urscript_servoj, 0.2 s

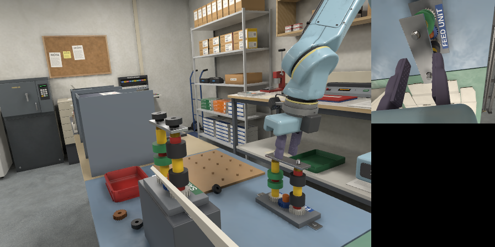R joints 10 28 10 109 -35 50 -88, 541 -52 146, 4 -17 -98, -100 0 -4, 32. Torso joints 534. Camera 981 324 344, -42 -88 -22, -89 45 -8
servoj([0.1727, 0.4952, 0.1764, 1.9000, -0.6066, 0.8719, -1.5351])
rq_move(142)
set_torso([0.534])

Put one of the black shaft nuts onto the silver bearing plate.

servoj([0.2173, 0.4831, 0.1938, 1.8323, -0.5661, 0.9593, -1.6009])
